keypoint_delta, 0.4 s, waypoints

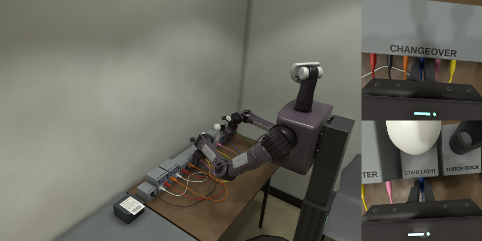R 321 1082 1744, -27 94 22, 63 0 77, 10. L 94 1083 1467, -27 94 21, 63 1 77, 10. Base. Camera 1132, 0 47 88, 100 1 0

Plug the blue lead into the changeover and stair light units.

R499500501492501490508500508 L499500501508500508493500490 B499500500
